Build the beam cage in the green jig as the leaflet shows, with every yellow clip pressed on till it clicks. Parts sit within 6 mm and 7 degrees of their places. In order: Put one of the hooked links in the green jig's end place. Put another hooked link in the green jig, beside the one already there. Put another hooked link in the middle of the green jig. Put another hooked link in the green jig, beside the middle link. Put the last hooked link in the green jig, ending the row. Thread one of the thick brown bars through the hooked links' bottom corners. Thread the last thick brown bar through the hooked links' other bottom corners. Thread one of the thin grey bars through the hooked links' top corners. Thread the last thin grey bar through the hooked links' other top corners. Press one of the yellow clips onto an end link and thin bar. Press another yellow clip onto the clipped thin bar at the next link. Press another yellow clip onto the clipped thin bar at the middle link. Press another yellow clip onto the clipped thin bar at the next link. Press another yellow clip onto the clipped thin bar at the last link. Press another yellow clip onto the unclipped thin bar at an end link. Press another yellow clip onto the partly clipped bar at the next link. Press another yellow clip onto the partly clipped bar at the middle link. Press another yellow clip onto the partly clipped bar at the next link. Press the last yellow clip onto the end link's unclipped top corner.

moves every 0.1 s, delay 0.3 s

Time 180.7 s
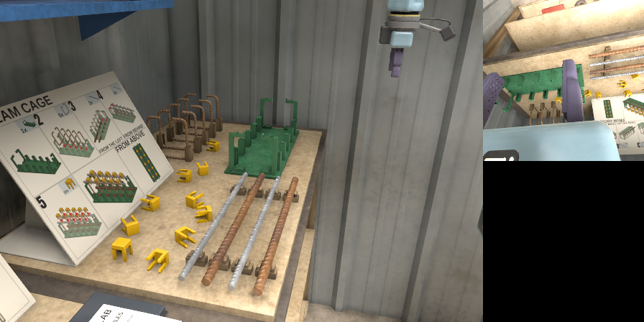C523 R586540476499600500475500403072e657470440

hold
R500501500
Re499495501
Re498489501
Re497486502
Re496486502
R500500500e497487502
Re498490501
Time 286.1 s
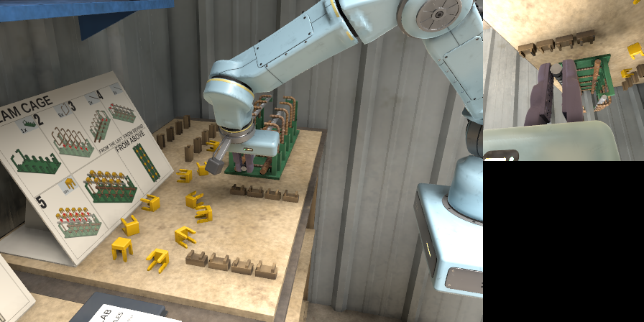C523 R501582442510593537404500527011e565498404

R506495520
R506497521498501501500
R507499525
R508500529
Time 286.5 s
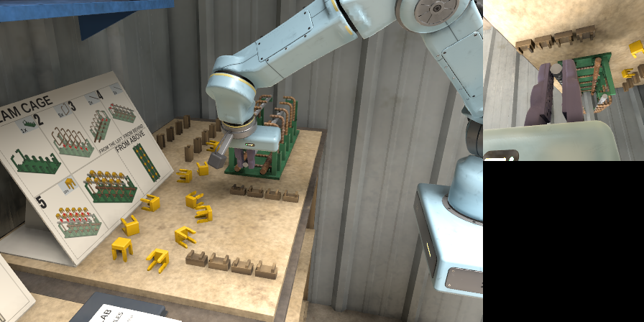C523 R502581447509594534404500526011e566495408

R508501530
R508501529501500499500
R508501528
R507501525
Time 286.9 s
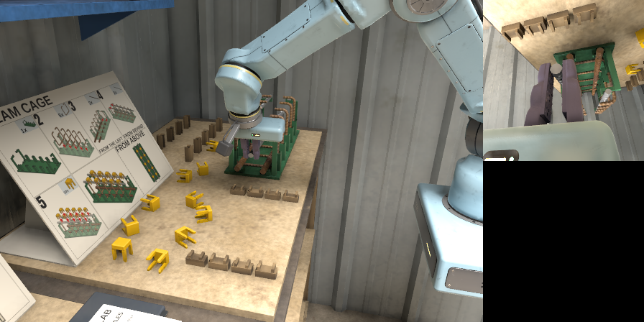C523 R506580459509594533404499527011e566492414

R505501519501501500500
R503501512
hold
R501501502501500500500
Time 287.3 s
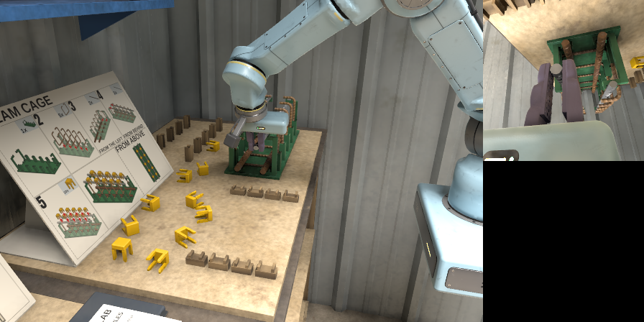C523 R508581470509594533404500527011e565491419

hold
hold
R502500507
R504501514
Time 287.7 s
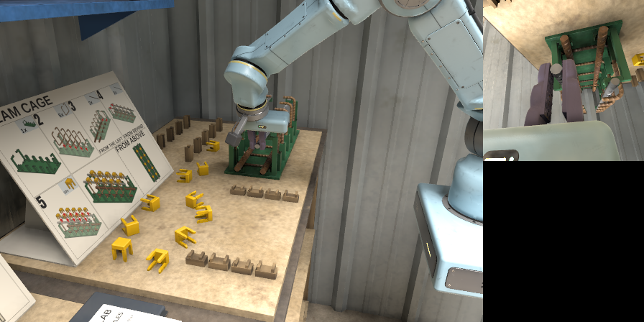C523 R509581471509594534404500527011e565491420

R505501517
R504502516
R503503513501499500500
R502506509
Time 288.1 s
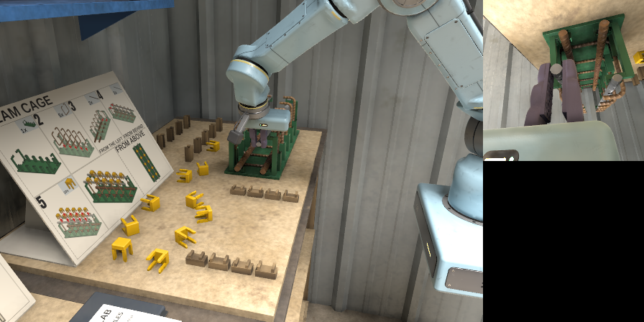C523 R510581476509594534404500527011e564491422

R502508506502500499500
R501510505
R501508503
R501508503
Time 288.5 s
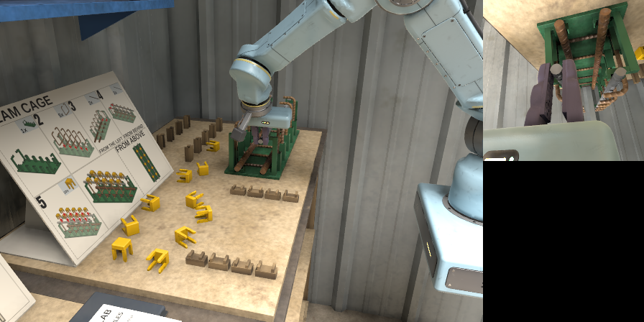C523 R511581480509593536404499526011e563491423

hold
hold
R502508507
R503508512
R504507514
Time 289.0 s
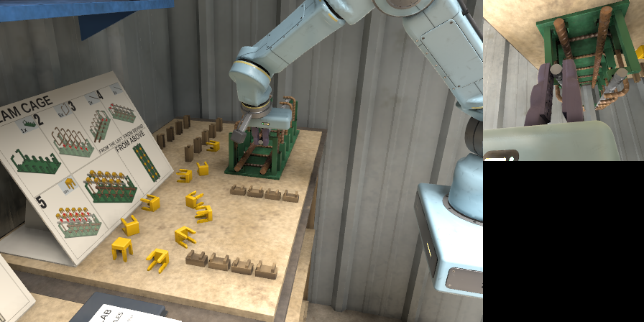C523 R511581480509593536404500526011e563491423

R504507513
R504506512
R504504511
R503503510
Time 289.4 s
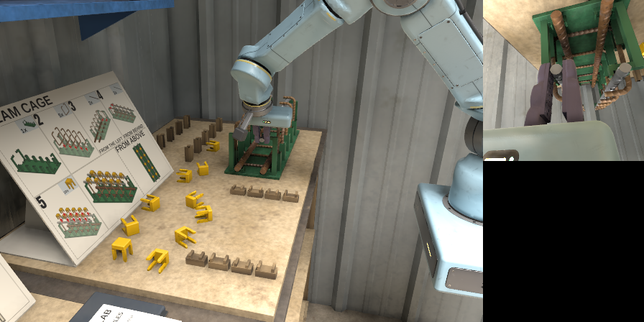C523 R512581484509593536404499526011e563491426

R503502509
R501501506
hold
hold
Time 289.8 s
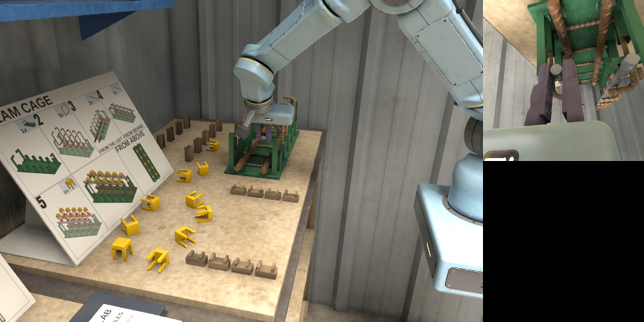C523 R514581488509593536404500526011e563491428

R500501500
R500501500500500500510
R500501500500500500507
hold
hold
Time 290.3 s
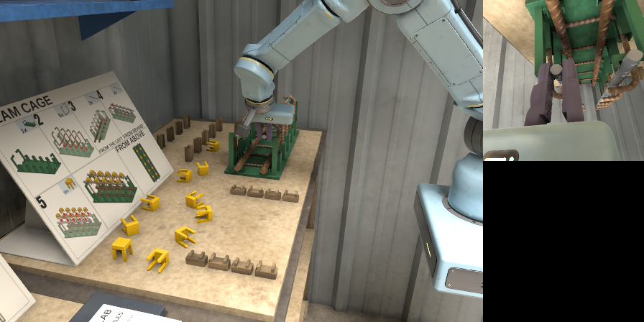C523 R514581489510593536404500526012e563491429

hold
R499501500
R497501501
hold
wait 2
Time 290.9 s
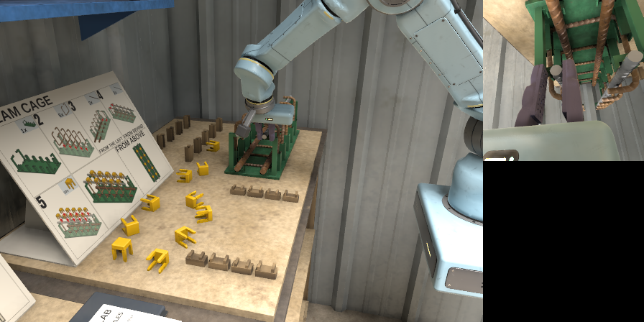C523 R513582489510593536404500526018e562491429

R499495494
R497490488499500501500
R494486481497500503500
R492486476493502506519
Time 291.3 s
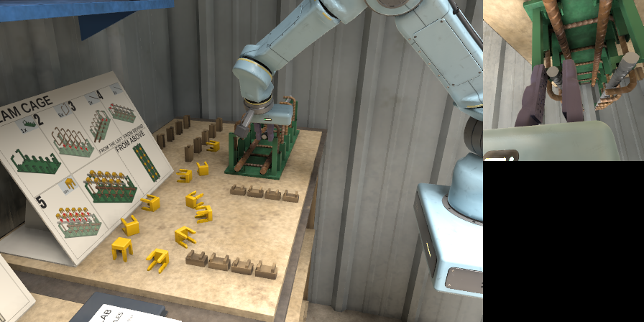C523 R513582489510593536404500527018e563491428

R489493472483506514500
R487501471474509520500
R485507472472512520500
R484510471472513517500
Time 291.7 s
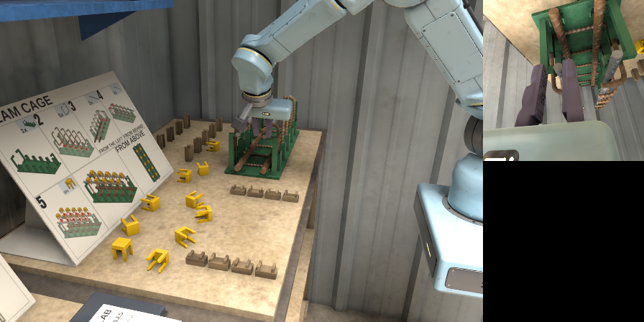C523 R510576479503596527404495529023e569485430

R484512471474513516500
R485513474477515513500
R485516473478516511500e493505520
R484518475481515510500e491508520
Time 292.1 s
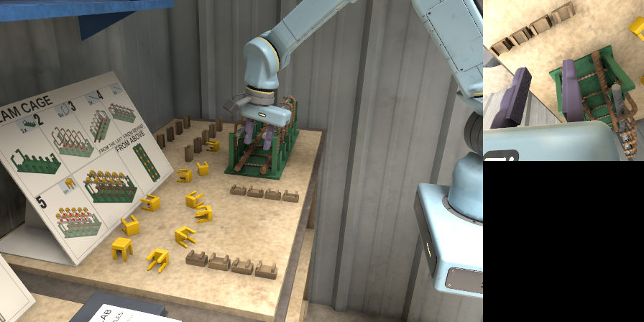C523 R503579467477597489415485550037e572481444

R485518479485515508500e491509518
R487518480488516506500
R488518482490516506500
R489518485492515505500e486511496
